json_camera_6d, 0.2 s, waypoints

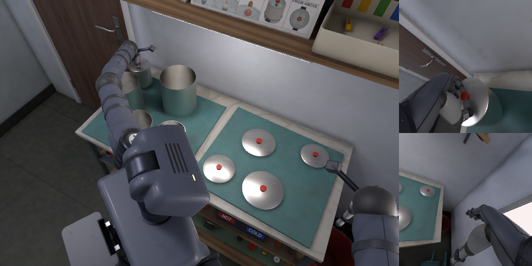R 398 196 701, -1 60 80, 86 -41 31, 96, tips 15 -12 123, 21 106 124, 4 106 125, -13 107 122, -28 104 102. L -323 -360 1469, -2 55 83, 17 82 -54, 7, tips 18 -32 106, 18 -62 108, 7 -45 63, -10 -43 56, -22 -42 51. Base. Camera 1113, 1 -59 -80
{"right": {"position": [0.398, 0.196, 0.701], "rotation": [-0.510, -0.693, 0.509, 0.860, -0.406, 0.309], "gripper": 0.096, "thumb": [0.015, -0.012, 0.123], "index": [0.021, 0.106, 0.124], "middle": [0.004, 0.106, 0.125], "ring": [-0.013, 0.107, 0.122], "little": [-0.028, 0.104, 0.102]}, "left": {"position": [-0.323, -0.360, 1.469], "rotation": [0.985, -0.131, 0.111, 0.170, 0.822, -0.544], "gripper": 0.007, "thumb": [0.018, -0.032, 0.106], "index": [0.018, -0.062, 0.108], "middle": [0.007, -0.045, 0.063], "ring": [-0.010, -0.043, 0.056], "little": [-0.022, -0.042, 0.051]}, "base": [0.000, 0.000, 0.000]}

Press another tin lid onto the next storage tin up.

{"right": {"position": [0.398, 0.196, 0.700], "rotation": [-0.510, -0.694, 0.508, 0.860, -0.406, 0.308], "gripper": 0.096, "thumb": [0.015, -0.012, 0.123], "index": [0.021, 0.106, 0.124], "middle": [0.004, 0.106, 0.125], "ring": [-0.013, 0.107, 0.122], "little": [-0.028, 0.104, 0.102]}, "left": {"position": [-0.322, -0.361, 1.468], "rotation": [0.985, -0.126, 0.115, 0.168, 0.822, -0.544], "gripper": 0.000, "thumb": [0.019, -0.045, 0.100], "index": [0.021, -0.047, 0.100], "middle": [0.007, -0.044, 0.064], "ring": [-0.010, -0.043, 0.056], "little": [-0.021, -0.041, 0.051]}, "base": [0.000, 0.000, 0.000]}
